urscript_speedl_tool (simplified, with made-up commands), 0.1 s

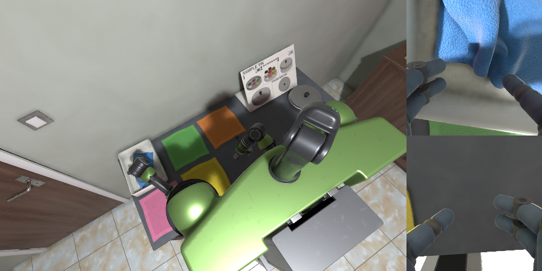R 114 1098 420, 0 100 0, 86 0 51, 43, tips 0 -30 145, 12 29 146, -12 29 146. L -451 1120 359, 0 100 0, -58 0 82, 60, tips 0 39 146, 12 -38 147, -12 -38 147. Base. Camera 1980, -9 89 46, 99 10 0

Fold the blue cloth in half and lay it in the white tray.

right: speedl(in_tool([0.000, 0.000, 0.000, 0.00, 0.00, 0.00]), a=5)
right: rq_move(169)
right: set_thumb([0.000, 0.000, 0.000])
right: set_index([0.000, 0.000, 0.000])
right: set_middle([0.000, 0.000, 0.000])
left: speedl(in_tool([-0.026, 0.068, -0.068, -0.01, 0.00, 0.20]), a=5)
left: rq_move(134)
left: set_thumb([0.000, 0.000, 0.000])
left: set_index([0.000, 0.000, 0.000])
left: set_middle([0.000, 0.000, 0.000])
set_base([0.000, 0.000, 0.00])
